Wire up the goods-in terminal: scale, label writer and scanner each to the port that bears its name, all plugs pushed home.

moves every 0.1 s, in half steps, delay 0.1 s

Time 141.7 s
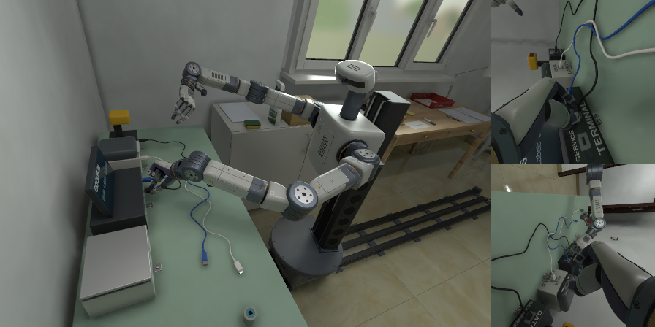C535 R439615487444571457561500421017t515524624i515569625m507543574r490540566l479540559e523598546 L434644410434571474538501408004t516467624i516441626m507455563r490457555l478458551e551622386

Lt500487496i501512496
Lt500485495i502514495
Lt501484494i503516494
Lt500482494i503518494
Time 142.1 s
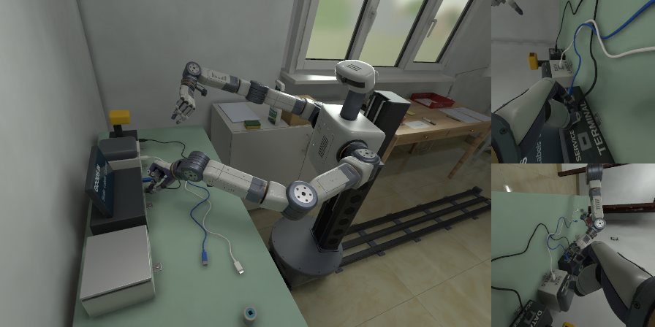C535 R439615487444571457561500421017t515524624i515569625m507543574r490540566l479540559e523598546 L434644410434571474538501408004t516467624i516441626m507455563r490457555l478458551e551622386

Li503519493
Lt500482494
hold
L495504494t502473489i506528487r500500501l501500501
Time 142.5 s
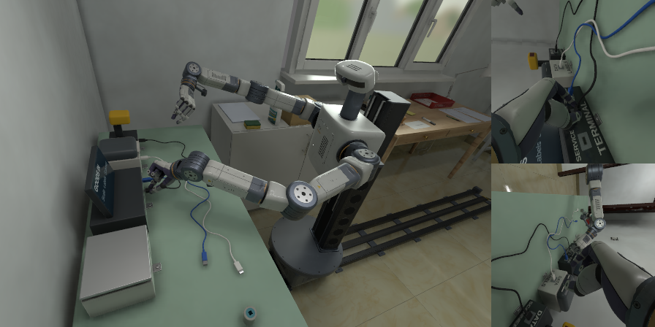C535 R439615487444571457561500421017t515524624i515569625m507543574r490540566l479540559e523598546 L434644410434571474538501408003t516466624i516441626m507455563r490457555l478458551e551622386

L494504492t503466483i507536480
L493504490t503465483i508536480
L489504488t503465482i508537479
L486506487r500500499
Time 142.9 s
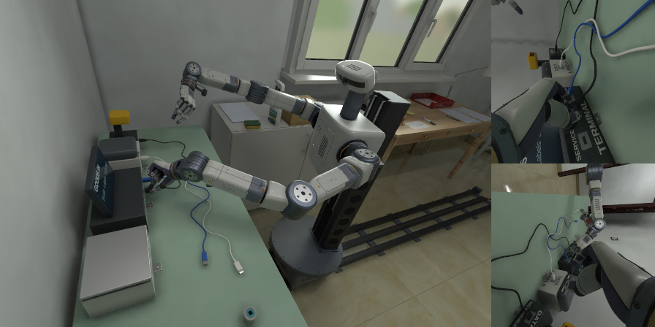C535 R439615487444571457561500421017t515524624i515569625m507543574r490540566l479540559e523598546 L434644410434571474538501407002t517465624i516441626m507455563r490457557l479458551e551622387

L485506485
L485506485
L484506486
L483506484
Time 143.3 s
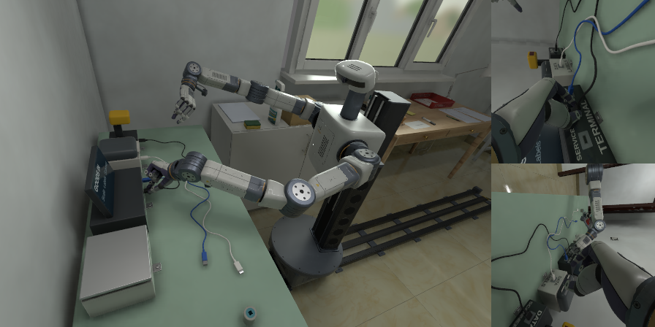C535 R439614487444571457561500421017t515524624i515569625m507543574r490540566l479540559e523598546 L433644409434571474538501407002t518465623i516441626m507455563r490457556l479458551e550622389

L485508483
L486508482
hold
L485508485
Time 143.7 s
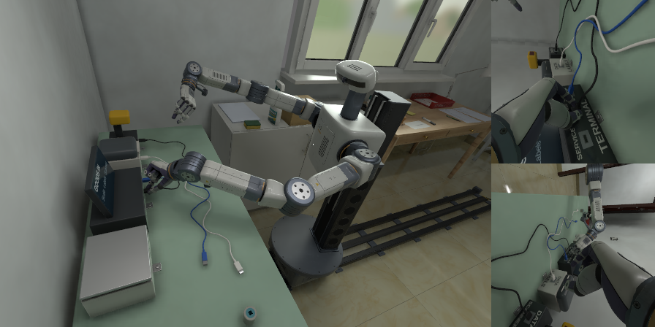C535 R439614487444571457561500421017t515524624i515569625m507543574r490540566l479540559e523598546 L432644409434571474537501407002t519464623i516441626m507455563r490457556l479458551e549622389

hold
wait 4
L493506490
L497506495
L501504497
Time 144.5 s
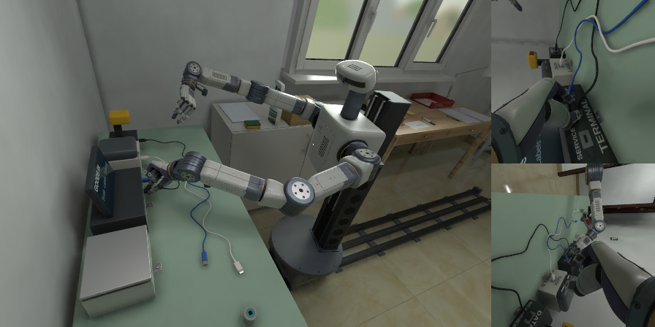C535 R439614487444571457561500421017t515524624i515569625m507543574r490540566l479540559e523598546 L432644409434571474538501407002t519465623i516441626m507455563r490457556l479458551e550622389

L504502498e506494490
L504502498
L502500499
hold
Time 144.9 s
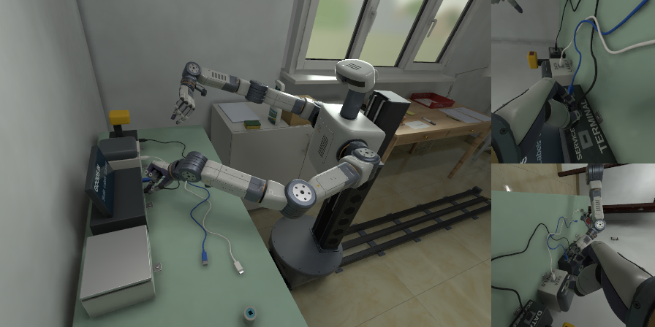C535 R438615487444571457561500421017t515524624i515569625m507543574r490540566l479540559e522597547 L433644409434571474538501408002t517465623i516441626m507455563r490457556l479458551e551621387

L502500499t504466483l500500499
Lt503473488i506532484m500500499
hold
Lt503469485i507535481
Lt504466483i508538479
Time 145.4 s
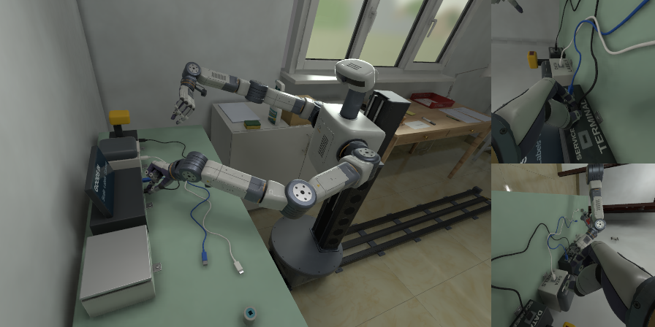C535 R438615487444571457561500421017t515524624i515569625m507543574r490540566l479540559e523597547 L433644409434571473538501408002t517465624i516441626m507455562r490457556l478458551e551621387

hold
Lt502482493i504521492
Lt500501500i501500500
Lt500502500i500498500
Lt499504500i497497499
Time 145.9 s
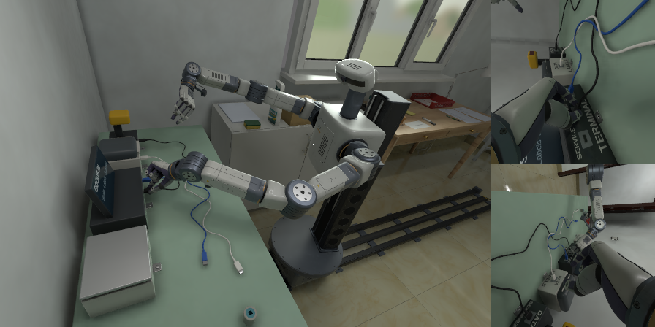C535 R438615487444571457561500421017t515524624i515569625m507543574r490540566l479540559e522597547 L433644409434571473538501408005t517466624i517438627m507455562r490457556l478458551e551621387

Lt499509500i498492499m500501503r500501502l500501501
Lt499508500i499493498m500503504r500503503l501503503
Lt498505500i499495499m500500506r500502506l500501504
Lt499501501i500499500m500500506r500501504l501502505
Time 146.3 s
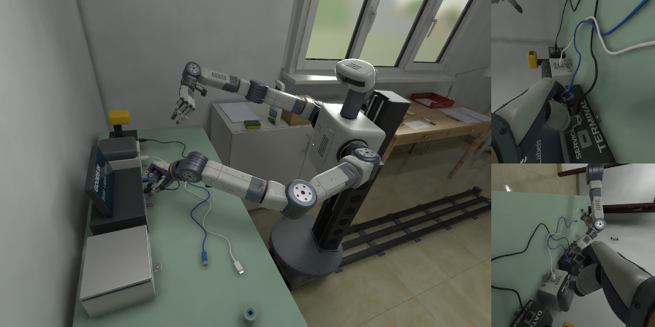C535 R438615487444571457561500421017t515524624i515569625m507543574r490540566l479540559e523597547 L433644409434571473538501408015t516474624i515431625m507457566r490459559l479460553e551621387

L507492501i500501501m500500506r500500503l500501506
L521478498m500500505r500500502
L542464485m500501503r500500502l500500503
L562460468m500500502r500500502
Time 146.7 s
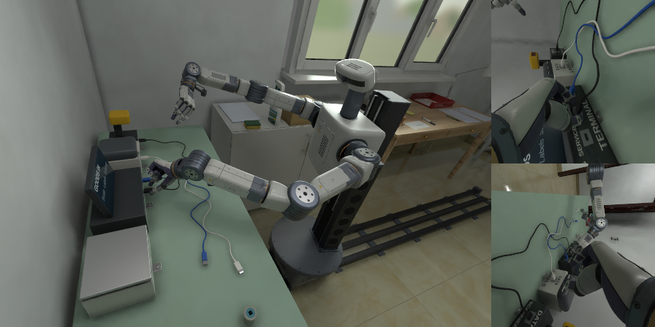C535 R438615487444571457561500421017t515524624i515569625m507543574r490540566l479540559e523597547 L437640408434570473539501408015t516474625i515431626m507457573r490459563l478461559e554620383

L568466458500492500500r500500502
L564476453500478500500r500500502
L557486457499468498500m499499501r500500502
L549490459501462497500
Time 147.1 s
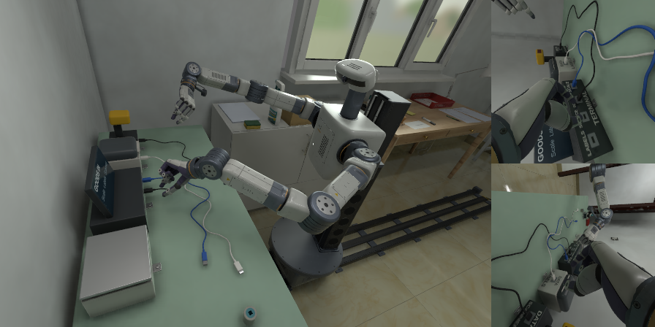C535 R439615487444571457561500421017t515524624i515569625m507543574r490540566l479540559e522597547 L450635399438570465550500413015t516474625i515432626m507457574r490460565l478461559e566619371

L545492461502460499500e538482469
L541494461500460500500
L537496463500460500500
L535498464500460500500
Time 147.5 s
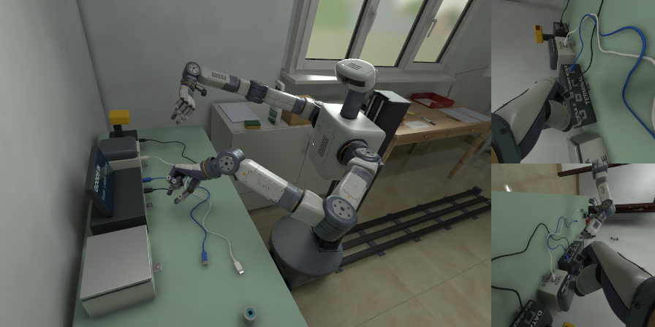C535 R439615487444571457561500421017t515524624i515569625m507543574r490540566l479540559e522597547 L459633391450570449572501430015t516474625i515432626m506456574r490460566l478461559e572616366

L535500464500460500500
L535502464500460500500
L533502465502460499500
L533502463501460497500
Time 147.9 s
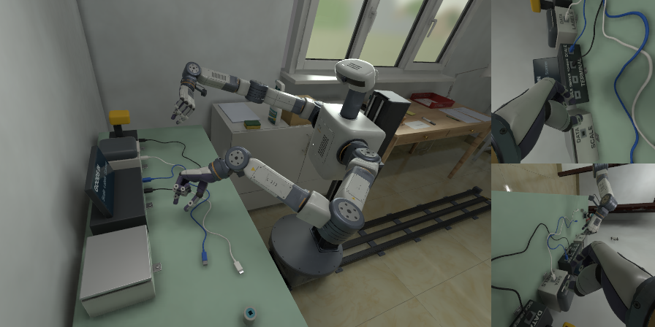C535 R438615487444571457561500421017t515524624i515569625m507543574r490540566l479540559e522597547 L467633383466571438588501453015t516474625i515432626m506456574r490460566l478461559e575616364

L532504461499460498500
L532506461499460498500
L532508461500460500500
L531508459500460500500
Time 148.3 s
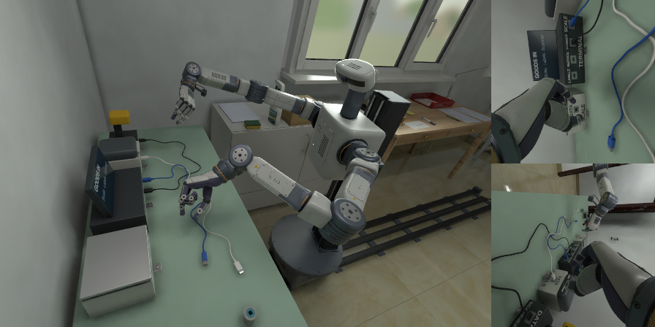C535 R438615487444571457561500421017t515524624i515569625m507543574r490540566l479540559e522597547 L475634374485571431598501480015t516474625i515432626m506456574r490460566l478461559e576616363

L532510457499460498500e499496503
L532514454499458498500e498494501
L532516454500460500500
L532522452500460500500
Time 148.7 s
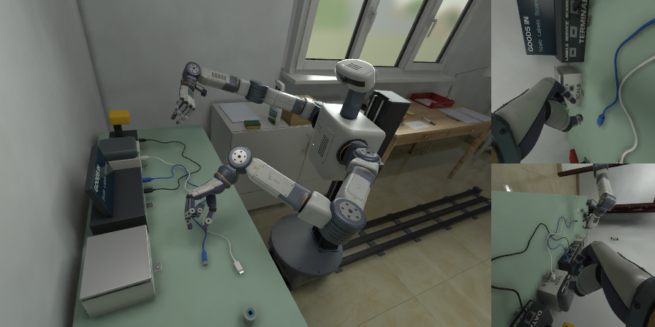C535 R438615487444571457561500421017t515524624i515569625m507543574r490540566l479540559e523597547 L482637365505571430600501508015t516474625i515432626m506456574r490460566l478461559e576615363

L525528458499468498500
L516532469499480498500
L509528482500490500500
L504516491
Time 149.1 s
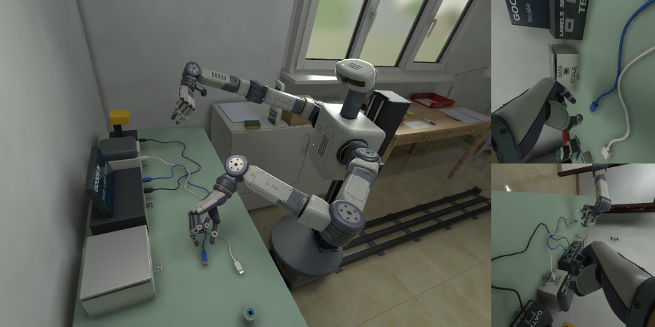C535 R438615487444571457561500421017t515524624i515569625m507543574r490540566l479540559e522597547 L486643359517571432597500524015t516474625i515432626m506456574r490460566l478461559e576617363

hold
hold
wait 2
L498518501
L498538501
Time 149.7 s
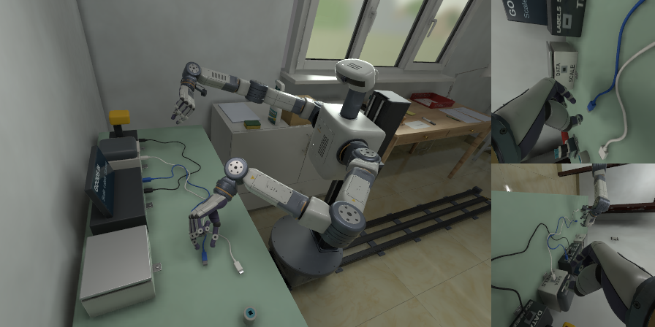C535 R438615487444571457561500421017t515524624i515569625m507543574r490540566l479540559e522597547 L486643358517571432597500524015t516474625i515432626m506456574r490460566l478461559e576618363

L498548501499500498500
L500544500
L500532500
L500522500
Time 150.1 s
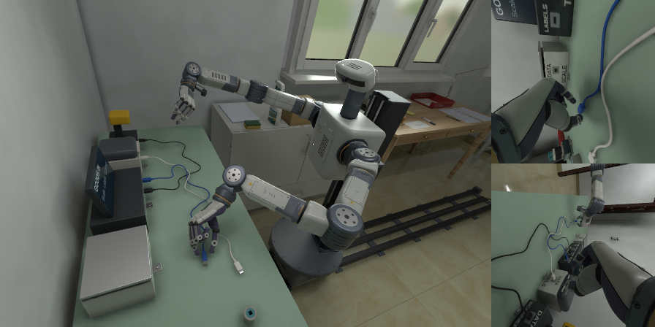C535 R438615487444571457561500421017t515524624i515569625m507543574r490540566l479540559e522597547 L486652358518570431597500525015t516474625i515432626m506456574r490460566l478461559e577621363

L500512500
hold
hold
Li500501499
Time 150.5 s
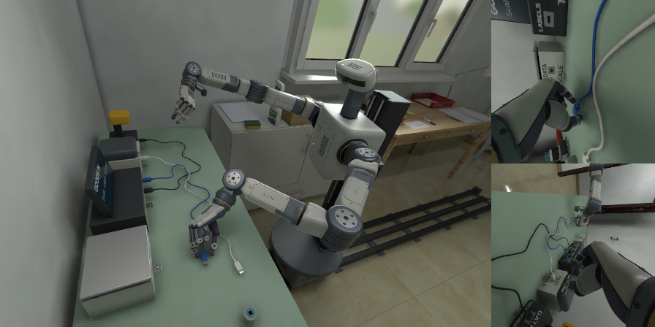C535 R439615487444571457561500421017t515524624i515569625m507543574r490540566l479540559e522597547 L486654359517570431597500524015t514474624i515432625m506456574r490460566l478461559e577622363

hold
Lt501501499
Li500501500
hold
Lt501500500
Lt501492499i501507498m500500498r500500499l501500499
Lt502485497i502513496m500500497r500500497l501500497
Lt502482495i503517495
Lt502486496m500500497r500500497
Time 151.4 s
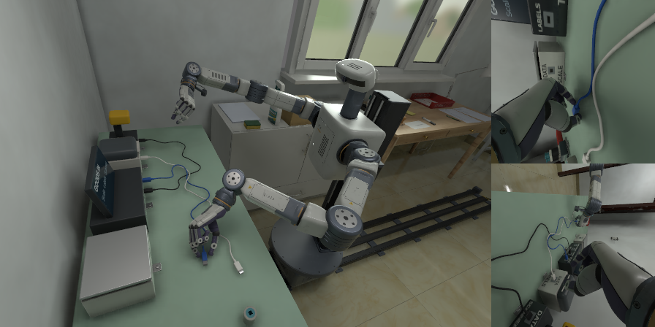C535 R439615487444571457561500421017t515524624i515569625m507543574r490540566l479540559e522597547 L486654358517570431597500524003t515466622i516439623m506456572r490460564l479461558e577622363

Li502511497m500500497r500500497l501500498
Lm500500497l501500498
Lt501490497i501512496m500500497r500500497l500500498
Lt501489497m500500497r500500497l500500498
